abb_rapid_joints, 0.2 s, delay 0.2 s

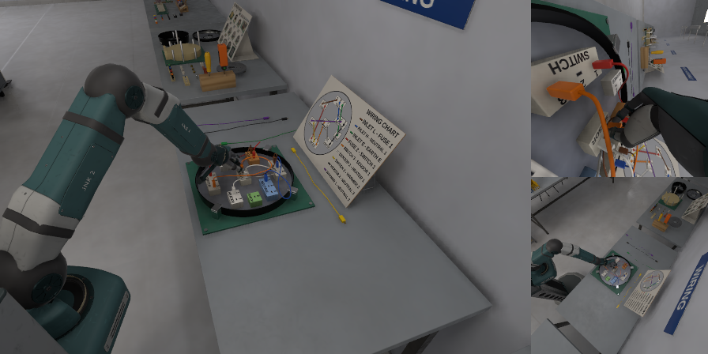R joints 25 47 101 -21 -56, 653 -297 67, 19 -64 -74, 96 29 0, 0, tips 17 37 123, 19 59 125, 6 44 64. Torso joints 625. Base. Camera -225 -399 766, 76 2 -65, 2 -100 0
MoveAbsJ [24.9,46.9,100.9,-21.3,-56.5], vmax, fine, tool0;
g_MoveTo 0.0;
Set_thumb [16.6,36.7,123.4];
Set_index [19.0,58.6,125.1];
Set_middle [6.3,44.1,63.5];
Set_torso [625.3];
Set_base [0.0,0.0,0.0];

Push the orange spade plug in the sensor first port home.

MoveAbsJ [24.9,45.7,101.4,-20.9,-56.3], vmax, fine, tool0;
Set_thumb [18.6,56.8,115.3];
Set_index [19.8,36.6,115.3];
Set_middle [6.3,44.0,63.5];
Set_base [-0.1,0.0,0.0];
